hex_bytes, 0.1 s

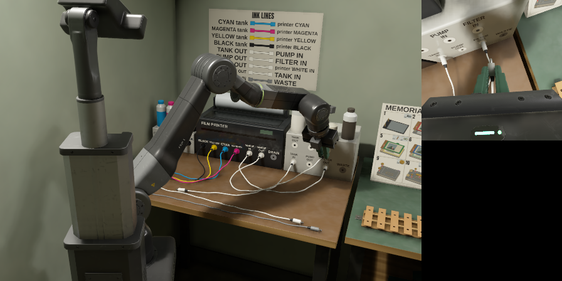R 400 601 1375, 31 87 39, 79 0 -62, 11. Camera 737, 0 37 93, 100 0 0

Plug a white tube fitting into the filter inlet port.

8517EC86A872804733FF5
